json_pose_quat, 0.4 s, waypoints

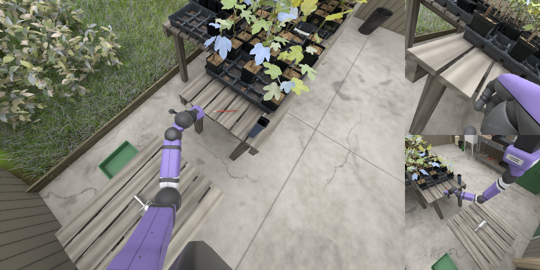R 509 331 46, 1 16 -99, 99 10 3, 9, tips 17 28 103, 18 68 104, 7 36 86, -9 31 78, -18 32 70. Base. Camera 242 36 759, 28 24 -93, 65 -76 0
{"arm": {"position": [0.509, 0.331, 0.046], "rotation": [0.048, -0.667, -0.741, -0.063], "gripper": 0.009, "thumb": [0.017, 0.028, 0.103], "index": [0.018, 0.068, 0.104], "middle": [0.007, 0.036, 0.086], "ring": [-0.009, 0.031, 0.078], "little": [-0.018, 0.032, 0.070]}, "base": [0.000, 0.000, 0.000]}

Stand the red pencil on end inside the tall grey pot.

{"arm": {"position": [0.597, 0.283, 0.053], "rotation": [0.011, -0.562, -0.827, -0.002], "gripper": 0.004, "thumb": [0.018, 0.032, 0.103], "index": [0.019, 0.061, 0.103], "middle": [0.006, 0.036, 0.085], "ring": [-0.009, 0.031, 0.077]}}
